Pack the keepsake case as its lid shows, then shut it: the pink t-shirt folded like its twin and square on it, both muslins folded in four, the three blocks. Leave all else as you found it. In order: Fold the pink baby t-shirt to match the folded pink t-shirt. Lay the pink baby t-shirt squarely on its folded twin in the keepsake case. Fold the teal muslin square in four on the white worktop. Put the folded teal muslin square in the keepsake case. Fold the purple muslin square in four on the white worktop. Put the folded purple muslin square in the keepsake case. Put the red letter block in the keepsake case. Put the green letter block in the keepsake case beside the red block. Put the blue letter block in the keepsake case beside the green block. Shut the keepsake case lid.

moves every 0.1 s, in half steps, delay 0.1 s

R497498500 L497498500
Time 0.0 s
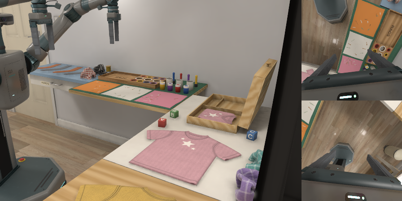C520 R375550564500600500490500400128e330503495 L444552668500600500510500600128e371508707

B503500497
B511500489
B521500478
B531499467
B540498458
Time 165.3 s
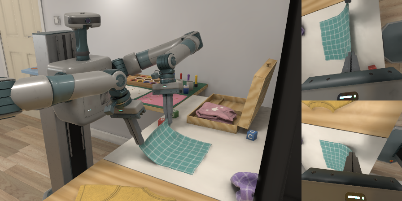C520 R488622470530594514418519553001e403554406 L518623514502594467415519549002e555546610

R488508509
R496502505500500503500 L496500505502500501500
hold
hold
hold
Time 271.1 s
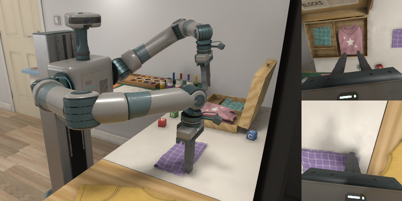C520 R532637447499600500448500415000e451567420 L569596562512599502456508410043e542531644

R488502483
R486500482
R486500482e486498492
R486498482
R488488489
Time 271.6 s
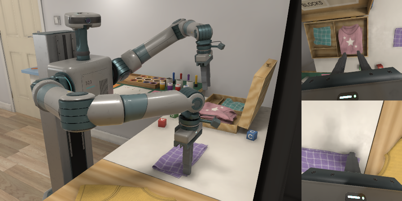C520 R530637443500600500448500415000e448567418 L569596562512599502456508410043e542531644

R488474496500500500515
R477456508501500498500
R461446518502500497530
R449442524505500496500
R445444526505500496508
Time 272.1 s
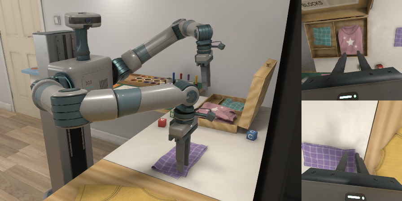C520 R524629445501600501448502415030e442563416 L569596562512599502456508410043e542531644

R446460529507500498500
R450478530
R466492522
R483496512503500500500
hold
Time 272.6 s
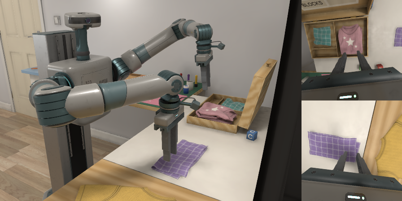C520 R515624450503600504448505415038e436561413 L569596562512599502456508410043e542531644

R497500500
hold
L497498500
hold
R500498500500500500492 L496500495500500500492
R505500496 L489510462498502503500
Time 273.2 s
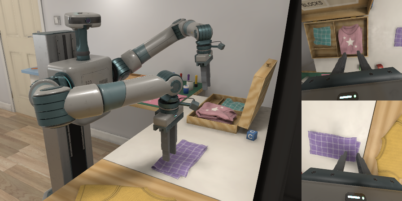C520 R515624450503600505448505415033e435562413 L569596562512599503456508410034e542531644

R512502494499500502489 L481522426497504508492e519494434
R517504490 L474532398496506509500e523494412
R518506489497500500493 L471536391496506509491
R518504489498500499500 L470536390493506510500
R517502490498500499485e514498508 L470534390493506510483
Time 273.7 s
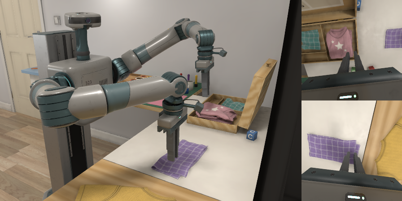C520 R519625448502600504448504415015e438562414 L564603542506600500453502412017e547530627

R519502492 L470534390493506510500
R519504492 L471534388493506510500
R519504492 L473536390493506510500e514522401
R518504489499500502500 L471536391493506510500e510524403
R517506490 L473540402492504507500
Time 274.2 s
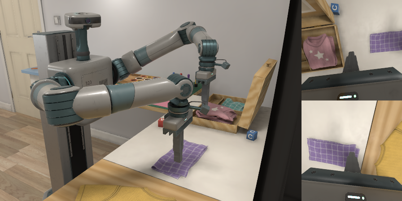C520 R523626446502600504448504415000e441562416 L558611518498600495449495414000e550534606

R515510494497500500500 L475544414494502505500
R515512496497500500500 L478548423493500502500
R515512496497500500500 L478548426493500502500
R516512495496500502500 L478548426493500502500
R515512494 L479548424493500502500
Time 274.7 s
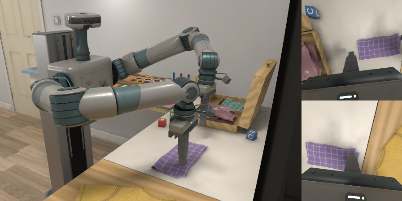C520 R527629444501600502448502415000e445563417 L553621500495599491448490415000e551540590

R515512494497500500500 L478548426493500502500
R514514495497500500500 L478546429
R510518497 L484542451496500502500
R506524499 L490538473
R503530500 L497536490
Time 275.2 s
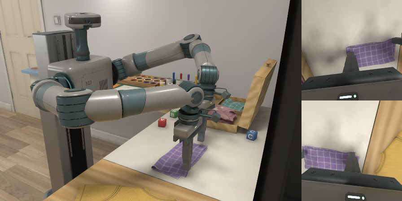C520 R530633443500600500448500415000e448565419 L549631487493599489449486415000e551547579

R502530501 L498534496e502518487
R497520498 L498524499
R492508494
R488500489
R487500488
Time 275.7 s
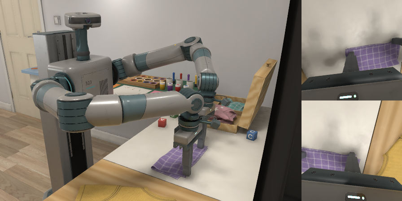C520 R529637442500600500448500415000e447567418 L549636486493599488449486415000e551549578

R487500488
R488498489
R490486493
R490474497 L499494502
R484462505501500498500 L498480506
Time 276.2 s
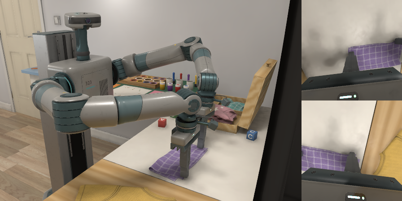C520 R527635440500600500448500415000e445567416 L549636486493599488449486415000e551549578

R475456514502500497525 L499462512
R468454519504500498500 L498450516
R466456519504500498509 L499446522
R471468516504500498500 L509448552502500497500
R479480512 L520448587505500494500
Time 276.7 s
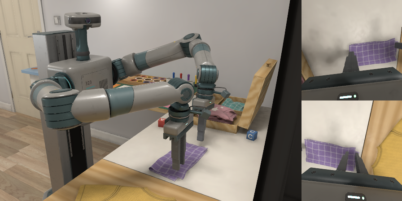C520 R521627442502600502448503415027e439563414 L550627490493599488449486415000e551544582

R484490511 L526446612506500492500
R487492510502500501503e496494499 L529446622507500490519
R487494510 L531448623507500490500
R487494508 L531448623509500492516e493466597
R485494506 L531448623509500492500e488470596
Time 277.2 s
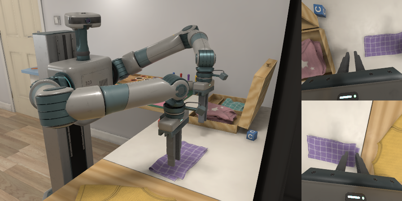C520 R518625444502600504448504415030e437562413 L556616515500600493448494415025e551536605

R485494506501500498504 L530448620509500492506e487474595
R485494506 L529448622509500492500e484480595
R486494509 L529448622509500492507
R486494509 L530448620509498492500
R487494508500500500504 L530448620509498492506
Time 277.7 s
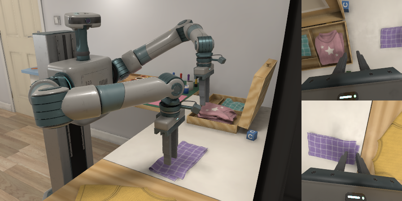C520 R515624446503600504448505415034e434561412 L563605542507600498448502415038e547531627

R487494508 L530448620509500492500
R487494508 L527450615509500492500e474498585
L519464582e481498556
R493496502
hold
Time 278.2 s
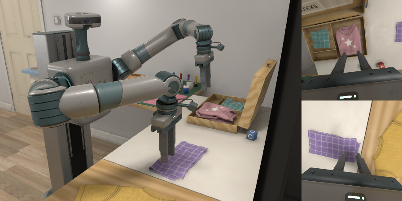C520 R513623447503600504448505415038e433561412 L568596562512599502448508415044e542531644

hold
hold
hold
L484508458499500502500
L470520413496500505497
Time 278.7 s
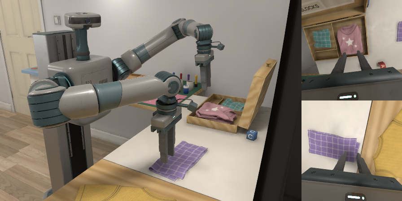C520 R513623447503600504448505415038e433561412 L568596561512599503449508415044e543530642

L461528378497500508500e524488391
L457532373496500509500e522492387
L458532379496500509500e518498389
L461534386494500508500e518508396
L461536391494500508500e515514399
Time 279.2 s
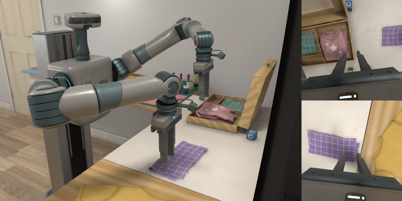C520 R513624447503600504448505415038e433561412 L560604535505600501448503414041e547529619

L463538395494500508497e513518405
L463540402493500510500e511522408
L464540408496500509500
L464542411495500506500
L463544412
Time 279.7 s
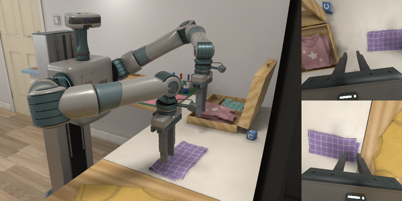C520 R513624447503600504448505415038e433561412 L552613513499600498448497414038e549532599

L462548414
L463550415497500500500
L466552422
L469552432497500500500
L475548446
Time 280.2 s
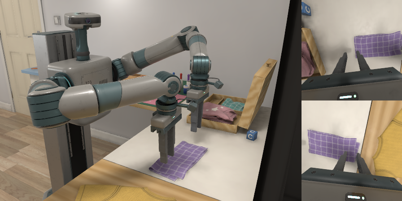C520 R513624447503600504448505415038e433561412 L545624495498600497448496414038e548538581

L482544461497502500500
L490538477
L493536490497500500500
L495532496
L496528499e503514490
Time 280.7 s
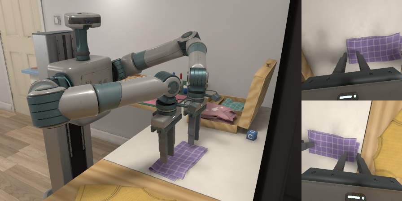C520 R513624447503600504448505415038e433561412 L542633489497600496448495415038e548543575

L497526500
L499522502
hold
L500506503
hold
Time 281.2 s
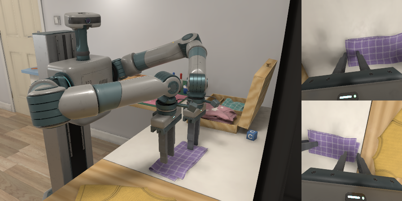C520 R513624447503600504448505415038e433561412 L542637489497600495448495415038e548545574

hold
L498500499500500500493
L497500498500500500490
L495500494500500500492
L495500494500500500490
L493500492
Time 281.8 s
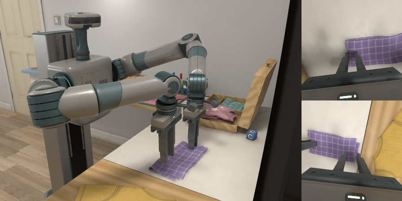C520 R513624447503600504448505415038e433561412 L542637488497600496448495415018e548545573

L495500494500500500491
L493500492500500500491
L493500492500500500495
L493500492
L494500495
